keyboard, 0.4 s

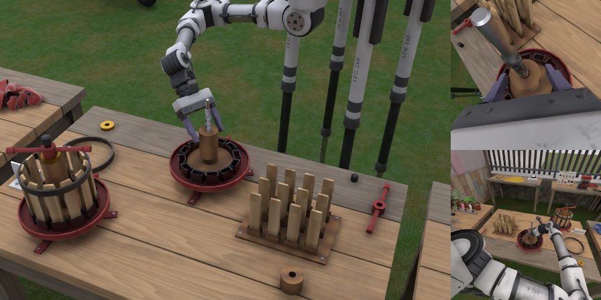R -55 850 1156, 42 71 -56, -80 1 -60, 78. Base. Camera 1016, 0 62 78, 100 1 0

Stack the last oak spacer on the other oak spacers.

> a14 r49 w16 i4 j3
